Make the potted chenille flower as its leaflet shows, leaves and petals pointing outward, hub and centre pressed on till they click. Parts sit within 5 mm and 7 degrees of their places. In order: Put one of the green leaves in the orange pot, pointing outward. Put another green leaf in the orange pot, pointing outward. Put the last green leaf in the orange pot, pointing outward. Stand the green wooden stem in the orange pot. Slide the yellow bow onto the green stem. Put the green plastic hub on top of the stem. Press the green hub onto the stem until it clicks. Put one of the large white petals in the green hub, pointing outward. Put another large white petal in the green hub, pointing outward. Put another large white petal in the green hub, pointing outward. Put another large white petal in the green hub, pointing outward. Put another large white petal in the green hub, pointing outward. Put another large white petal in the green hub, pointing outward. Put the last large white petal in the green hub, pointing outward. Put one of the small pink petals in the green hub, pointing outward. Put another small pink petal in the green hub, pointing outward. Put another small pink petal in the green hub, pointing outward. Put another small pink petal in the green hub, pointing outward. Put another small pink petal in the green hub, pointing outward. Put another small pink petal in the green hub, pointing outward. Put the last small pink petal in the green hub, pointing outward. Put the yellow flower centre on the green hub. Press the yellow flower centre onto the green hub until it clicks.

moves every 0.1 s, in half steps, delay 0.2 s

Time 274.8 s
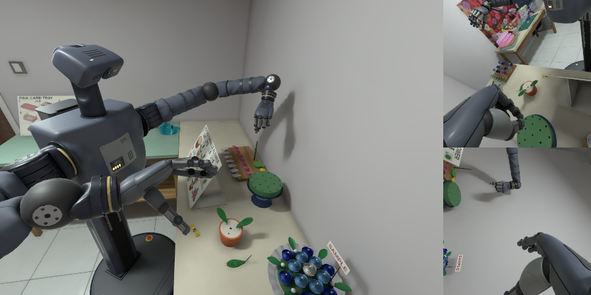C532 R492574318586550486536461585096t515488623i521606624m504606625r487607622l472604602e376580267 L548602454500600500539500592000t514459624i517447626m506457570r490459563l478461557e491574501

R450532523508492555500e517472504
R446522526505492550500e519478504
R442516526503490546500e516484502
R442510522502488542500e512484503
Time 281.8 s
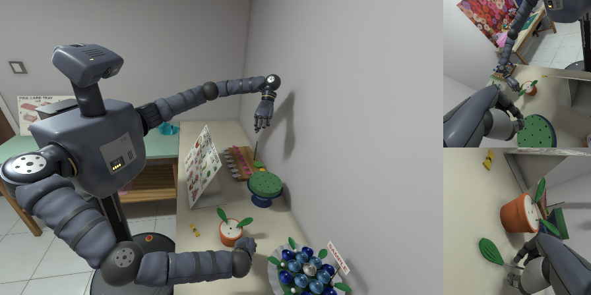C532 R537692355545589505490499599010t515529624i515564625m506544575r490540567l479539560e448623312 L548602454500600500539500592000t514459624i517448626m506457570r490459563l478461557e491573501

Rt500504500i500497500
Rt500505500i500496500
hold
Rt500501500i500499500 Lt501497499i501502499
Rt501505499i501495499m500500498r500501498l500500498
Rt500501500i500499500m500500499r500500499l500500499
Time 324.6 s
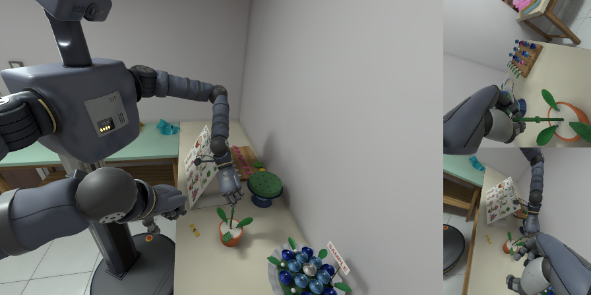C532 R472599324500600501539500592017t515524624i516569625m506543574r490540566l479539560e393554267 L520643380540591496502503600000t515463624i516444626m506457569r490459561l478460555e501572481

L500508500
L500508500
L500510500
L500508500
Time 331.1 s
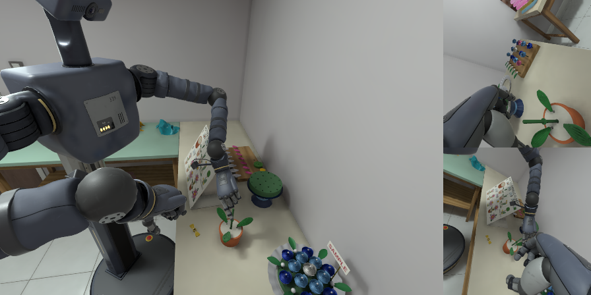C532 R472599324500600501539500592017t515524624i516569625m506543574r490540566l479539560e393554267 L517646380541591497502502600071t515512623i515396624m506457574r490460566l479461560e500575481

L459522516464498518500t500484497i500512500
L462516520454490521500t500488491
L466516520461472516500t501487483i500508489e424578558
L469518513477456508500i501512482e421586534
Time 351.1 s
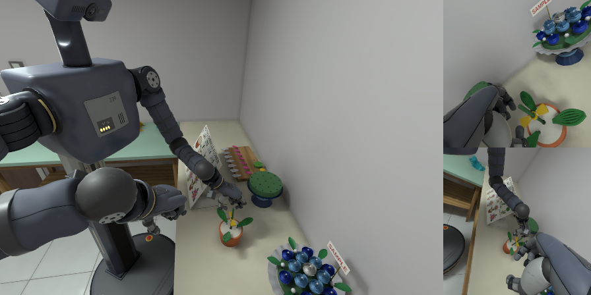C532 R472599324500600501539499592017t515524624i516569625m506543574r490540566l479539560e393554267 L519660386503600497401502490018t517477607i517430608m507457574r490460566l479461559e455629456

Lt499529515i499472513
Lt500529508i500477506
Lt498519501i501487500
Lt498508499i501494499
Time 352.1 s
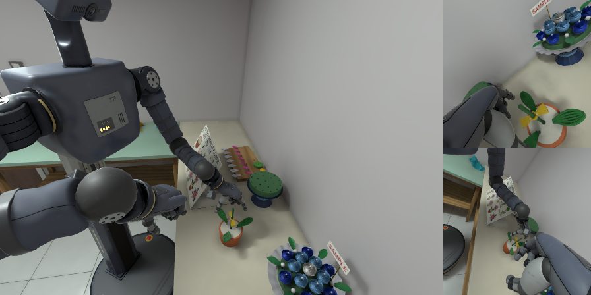C532 R472599324500600501539500592017t515524624i516569625m506543574r490540566l479539560e393554267 L519660386503600497401502490072t515512623i515394624m507457574r490460566l479461559e455629456

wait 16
L507490505507498487500t500490502i500511502
L515480512515496474500t500487502
L522472520522496464500t500486501i500509501
L531466527528498455500i500505500
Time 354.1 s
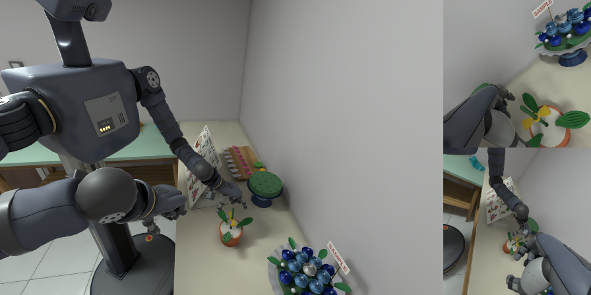C532 R472599324500600501539500592017t515524624i516569625m506543574r490540566l479539560e393554267 L520659387506600499401506490069t515511623i515397624m507457574r490460566l479461559e455629456

L538458532529508451500t500499500i500501500
L544452538529518451500t500504500i500505501m500500499r500500499l500500499
L547450545522530458500t499508498i500502500m499500500r500500501l500501500e535470583
L549450549514542464500t500501499r500500501
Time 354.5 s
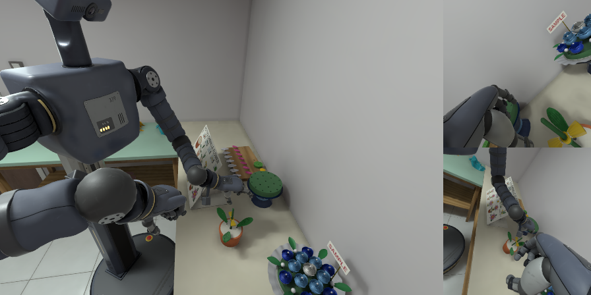C532 R471599323500600501539499592017t515524624i516569625m506543574r490540566l479539560e393554267 L527651393537591517408539495049t516496626i515407625m507457574r490460566l479461559e458628459

L552450551507552475500t500498499m500500501r500500501
L550454553503556488500t500498499
L555460563500556500500t500497500e532394635
L560470572503552512500t500499500i500503500e535376621
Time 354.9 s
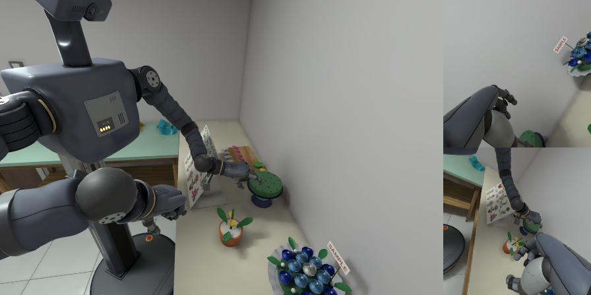C532 R472599324500600501539499592017t515524624i516569625m506543574r490540566l479539560e393554267 L541638404566574509427562530052t515500625i515409625m506457574r490460566l478461560e465619482

L561486580513538525500t500494501i500508501m500500497r500499498l501499498e535376589
L559502584520520534500t500499500i500502500m500500499r500500499l501499500e536388557
L553516587524504538500i500497500m500500501r500500501
L545528586528494535500t500501499m500500502r500500501l500500501
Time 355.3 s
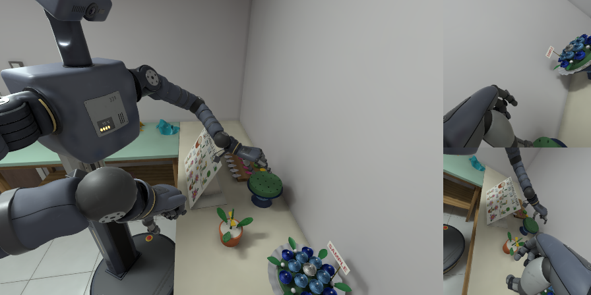C532 R471599324500600501539500592017t515524624i516569625m506543574r490540566l479539560e393554267 L551634417560580492435553554048t515498625i515412626m506457574r490460566l479461559e472594506

L533534587527486529500
L524538592525480524500
L514542595522476514500
L508542596521474506500
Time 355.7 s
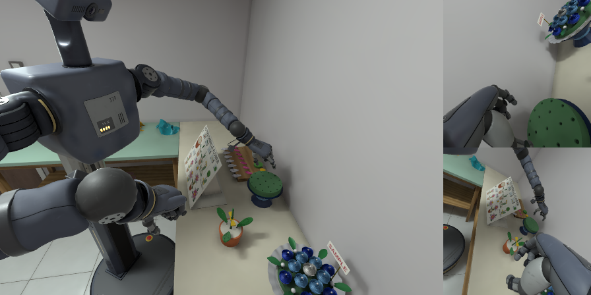C532 R472599324500600501539499592017t515524624i516569625m506543574r490540566l479539560e393554267 L561641440536593513422522559049t515497624i515410626m506457575r490460566l479461559e478580510

L502542596518472500500
L500542595516472498500
L500546595514472497500e491502507
L504548594512474499500
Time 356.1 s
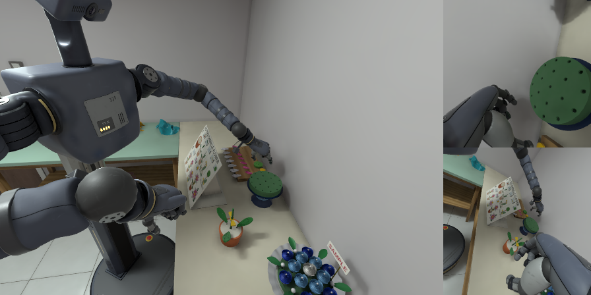C532 R472599324500600501539500592017t515524624i516569625m506543574r490540566l479539560e393554267 L563649459528591530412511547049t515497624i515409626m506457575r490460566l479461559e477580512

L509552592508478501500
L513556589502484504500
L521560586497490508500
L526562578493494509500
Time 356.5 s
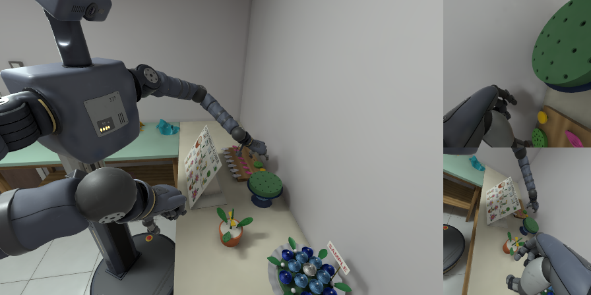C532 R472599324500600501539499592017t515524624i516569625m506543574r490540566l479539560e393554267 L564661482520588543404508528049t515497624i515409626m506457575r490460566l479461559e475581513

L522562560493496507500
L516554541494498505500
L508530519
hold
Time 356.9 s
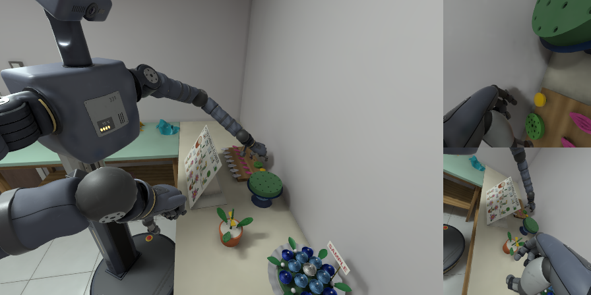C532 R472599324500600500539500592017t515524624i516569625m506543574r490540566l479539560e393554267 L568675498512591540403503524049t515497624i515409626m506457575r490460566l479461559e476585509

hold
hold
L503520508500502500500
L506542517498502500500
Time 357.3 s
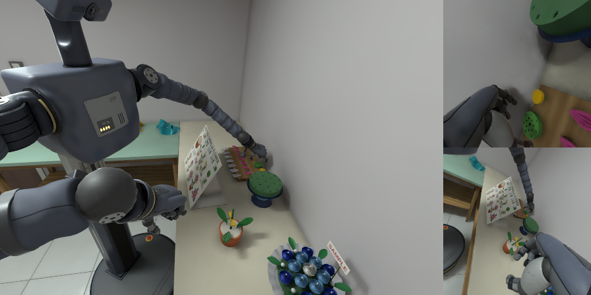C532 R472599324500600501539500592017t515524624i516569625m506543574r490540566l479539560e393554267 L569677499512591539403503524049t515497624i515409626m506457575r490460566l479461559e477587507

L506548519
L506542517
L503534514
L503524510
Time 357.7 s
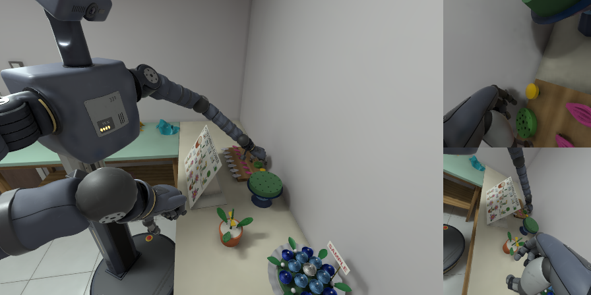C532 R472599324500600500539500592017t515524624i516569625m506543574r490540566l479539560e393554267 L570685502512592538403503525049t515497624i515409626m506457575r490460566l479461559e478592503

L503512506500500498500
hold
hold
hold
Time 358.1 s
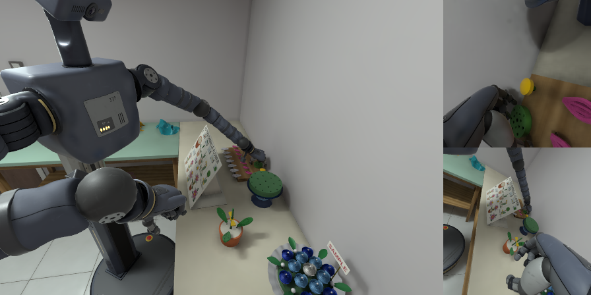C532 R471599324500600501539499592017t515524624i516569625m506543574r490540566l479539560e393554267 L570689504513592538403504525049t515497624i515409626m506457575r490460566l479461559e479596498

Lt500494501i500503500
Li500504500
Lt500494500
Li500504500
Li500504500
Lt501496500i500504500
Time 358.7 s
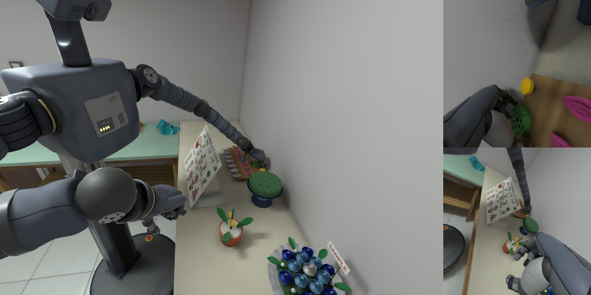C532 R471599324500600501539499592017t515524624i516569625m506543574r490540566l479539560e393554267 L570689504513592538403504525042t514492624i515414626m506457575r490460566l479461559e479596498

Li500504500
Lt501495500i500504500
Li500504500
Lt501501500i500500499
Lt501493500i501508499m500500499r500500499l500500499
Lt501484499i501516498m500500497r500500497l500500497
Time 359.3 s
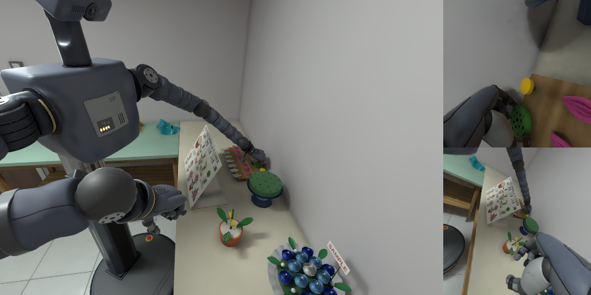C532 R471599324500600501539500592017t515524624i516569625m506543574r490540566l479539560e393554267 L570689504513592538403504525037t514489624i515419626m506457575r490460566l479461559e479596498

Lt502477497i502521497l501500497
Lm500500497r500500497
Lt502476496i502522496m500500497r500500497l501499498
Lt502477496m500500497l501500498
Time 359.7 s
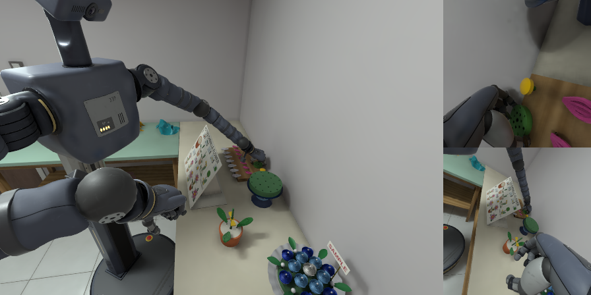C532 R471599324500600501539500592017t515524624i516569625m506543574r490540566l479539560e393554267 L570689504513592538403504525034t514488624i515421625m506456572r490460563l479461557e479596498

Lm500500497r500500497l500500498
L500498500m500500497r500500497l500500498
L500492500
L500484500m500500497r500499497l500499498
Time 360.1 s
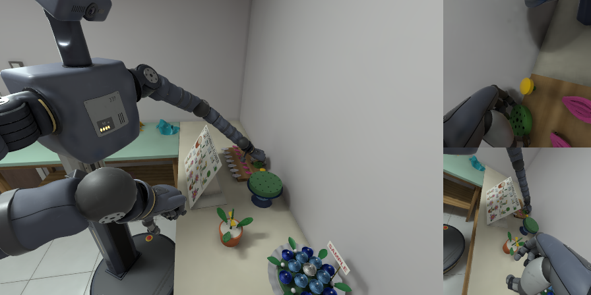C532 R471599324500600501539500592017t515524624i516569625m506543574r490540566l479539560e393554267 L570689504513592538403504525034t514487624i515421625m506456568r490460560l479460554e479596498

L500478500
L498476498m500500497l500499498
L491472487502500500500
L485464475506502497500m500499498r500499499l500499499e487476531
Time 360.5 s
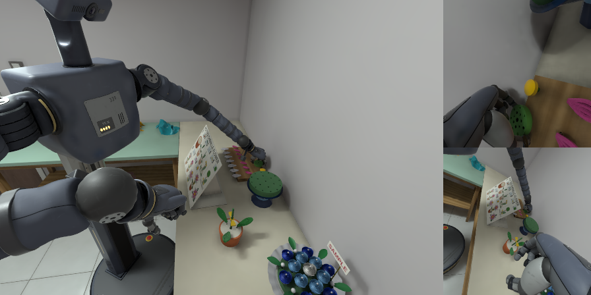C532 R472599324500600501539500592017t515524624i516569625m506543574r490540566l479539560e393554267 L570686504513592538403504525034t514487624i515421625m506456565r490459557l478459552e478594501

L478448458508502495500
L470434443508502495500
L469428431508502495500r499498499
L470428423506504495500
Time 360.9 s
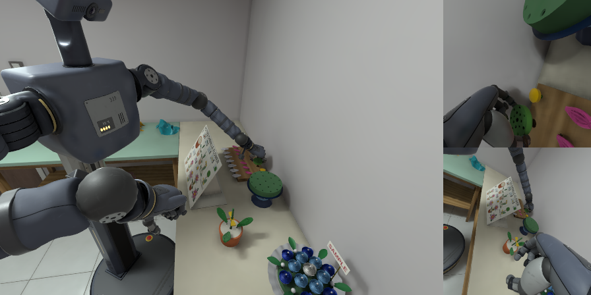C532 R472599324500600501539500592017t515524624i516569625m506543574r490540566l479539560e393554267 L567676497516589542404505526034t514487624i515421625m506455563r490458556l478458551e475589508

L473432418
L477436416500504500500
L483440409496506502500
L486446405494506505500
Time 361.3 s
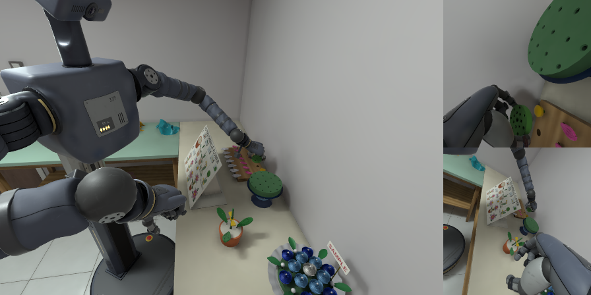C532 R471599324500600501539500592017t515524624i516569625m506543574r490540566l479539560e393554267 L561661481520587544404507528034t514487624i515421625m506455563r490457556l478458551e473583513

L484452403495508507500e524500479
L482456403495510507500
L478460402495510507500
L472464402497510506500
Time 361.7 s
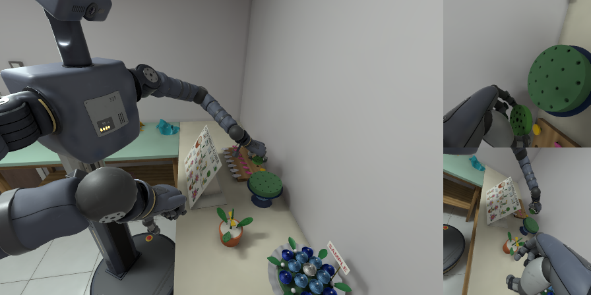C532 R472599324500600500539500592017t515524624i516569625m506543574r490540566l479539560e393554267 L557651463519589541406506532034t514487624i515421625m506455563r490457556l478458551e477582510

L464470403499510506500
L458474404499512506500
L454478404501514506500e526516457
L450480405500518504500
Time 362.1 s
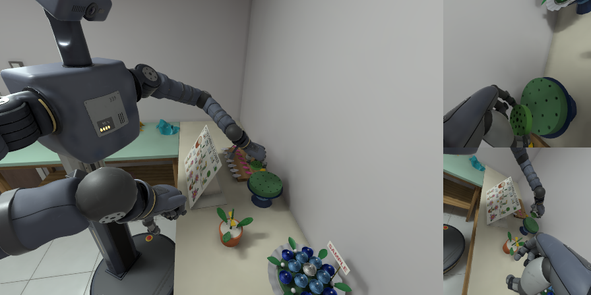C532 R472599324500600500539500592017t515524624i516569625m506543574r490540566l479539560e393554267 L550642438518591537409502540034t514487624i515421625m506455563r490457556l478458551e482586503

L450480405500522502500
L448482405500526502500
L448482407500532500500
L450484407498538500500
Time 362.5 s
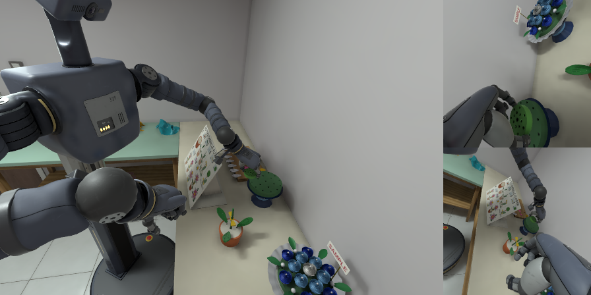C532 R472599324500600500539500592017t515524624i516569625m506543574r490540566l479539560e393554267 L539638417521592534416499554034t514487624i515421625m506455563r490457556l478458551e487590493

L450486409496544498500e517504466
L453488412496550498500
L453492418496554498500
L456494426496558498500
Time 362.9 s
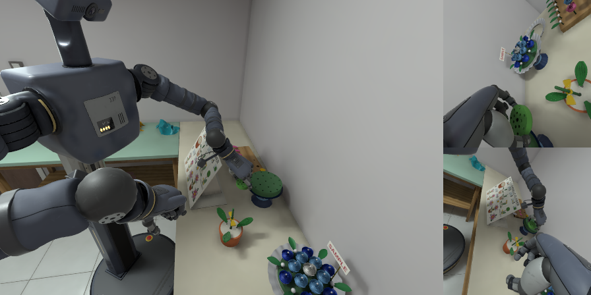C532 R471599324500600501539500592017t515524624i516569625m506543574r490540566l479539560e393554267 L529634396531592525436501577034t514487624i515421625m506455563r490457556l478458551e490593484

L464502445498560498500
L474510462498556498500
L486526481498536500500
L496538496500516500500
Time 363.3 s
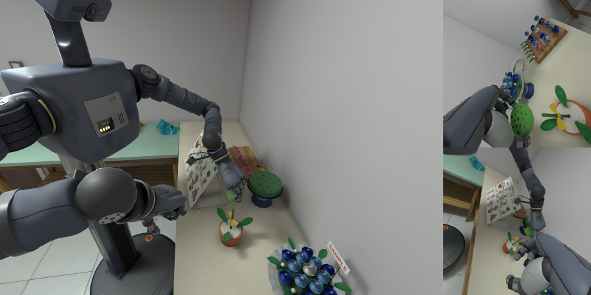C532 R471599324500600501539499592017t515524624i516569625m506543574r490540566l479539560e393554267 L520634381540591508474503597034t514487624i515421625m506455563r490457556l478458551e493592481

L500528502
hold
hold
hold
